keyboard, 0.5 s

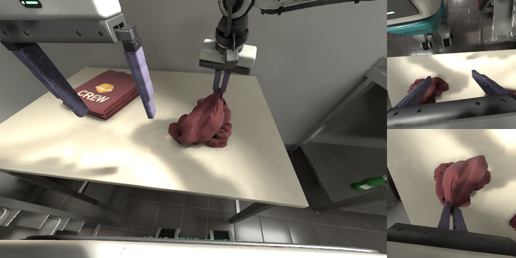R 85 264 384, 2 97 24, -96 -5 28, 8. L -152 165 193, 0 100 0, -100 0 3, 128. Base. Head 2 49. Camera 412, 0 76 65, 100 0 0

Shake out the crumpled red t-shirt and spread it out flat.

R> r104 w1 i9 q9 l4 x4
